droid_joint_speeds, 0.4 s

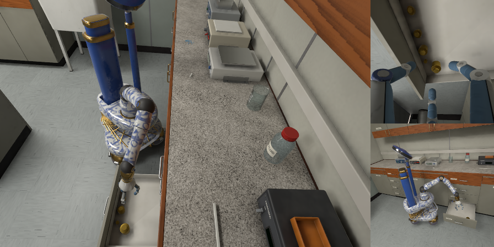R joints 10 60 -39 91 49 33 -74, 496 -359 216, 9 -23 -97, 99 8 7, 76, tips 0 -46 146, 40 23 147, -40 23 147. Torso joints 97. Camera 987 -502 1402, -42 51 -75, 71 70 8

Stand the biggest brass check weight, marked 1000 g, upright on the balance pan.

[-0.15, 0.47, -0.29, -0.47, 0.12, -0.05, 0.85, 0.46, 0.000, 0.000, 0.000, 0.000, 0.000, 0.000, 0.000, 0.000, 0.000, 0.001]
